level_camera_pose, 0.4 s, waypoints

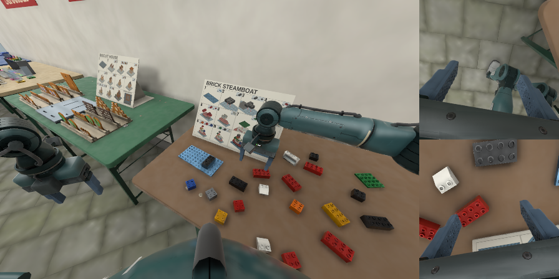R 169 409 353, -1 100 1, -88 -1 48, 85. L -367 372 203, 0 100 0, 96 0 27, 85. Base. Head 0 40. Camera 1258, 0 64 77, 100 0 0
R542602338499600501412499548085 L408593301500600500596500527085 B500500500 E500500

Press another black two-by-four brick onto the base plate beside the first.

R579603326500600500405500532085
